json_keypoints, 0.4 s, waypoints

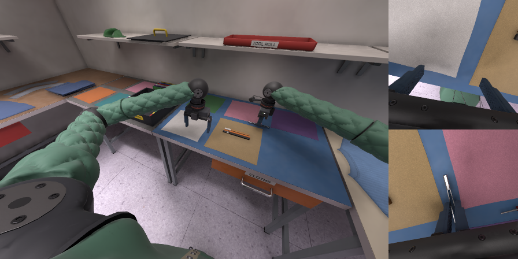R 861 -69 779, 0 0 -100, 100 -8 0, 8. L 620 234 831, 0 0 -100, 0 -100 0, 110. Base. Camera 140 36 1267, 69 31 -66, 41 -91 0
{"right": {"points": [861.2, -69.4, 899.3, 847.2, -68.1, 779.3, 875.0, -70.4, 779.3]}, "left": {"points": [620.8, 234.3, 950.8, 620.4, 169.1, 830.9, 620.4, 299.1, 830.7]}, "base": [0.0, 0.0, 0.000]}

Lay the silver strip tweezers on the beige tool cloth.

{"right": {"points": [844.6, -54.7, 938.7, 834.6, -53.8, 818.7, 854.5, -55.4, 818.7]}, "left": {"points": [620.5, 234.3, 950.9, 620.3, 169.2, 830.9, 620.3, 299.2, 830.9]}, "base": [0.1, 0.1, 0.000]}
